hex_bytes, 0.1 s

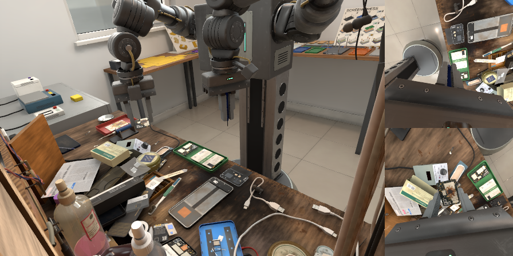R -184 280 616, 0 100 0, 96 0 26, 43. L 64 268 562, 0 100 0, -95 0 -32, 8. Base. Camera 425, -5 47 88, 99 11 0

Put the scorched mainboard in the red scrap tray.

88C7CC81D8028027BFA97800800800800800800FF8800800800
